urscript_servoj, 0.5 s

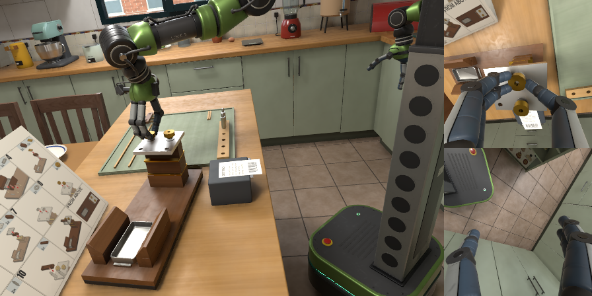R joints 2 -53 126 0 -89 1, 150 -223 954, 42 -2 -91, 91 -4 42, 126, tips 0 -75 146, 12 74 147, -12 74 147. L joints 73 47 38 22 -107 47, 286 799 1050, -7 14 -99, 45 -88 -15, 20, tips 0 19 144, 12 -19 146, -12 -16 146. Torso joints 836. Base. Camera -449 1095 1386, 72 -51 -47, -63 -77 -11
servoj([0.0370, -0.9210, 2.2012, 0.0032, -1.5447, 0.0115]) # right
rq_move(0) # right
set_thumb([0.000, -0.075, 0.146]) # right
set_index([0.012, 0.074, 0.147]) # right
set_middle([-0.012, 0.074, 0.147]) # right
servoj([1.2696, 0.8232, 0.6556, 0.3909, -1.8629, 0.8136]) # left
rq_move(215) # left
set_thumb([0.000, 0.019, 0.144]) # left
set_index([0.012, -0.019, 0.146]) # left
set_middle([-0.012, -0.016, 0.146]) # left
set_torso([0.836])
set_base([0.000, 0.000, 0.0000])

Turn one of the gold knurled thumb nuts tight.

servoj([0.0295, -0.9201, 2.2013, 0.0046, -1.5460, 0.0190]) # right
servoj([1.2104, 0.8847, 0.5422, -0.1838, -1.9389, -0.3617]) # left
rq_move(245) # left
set_thumb([0.000, 0.007, 0.140]) # left
set_index([0.012, -0.008, 0.142]) # left
set_middle([-0.012, -0.009, 0.143]) # left
set_base([0.000, 0.000, -0.0003])
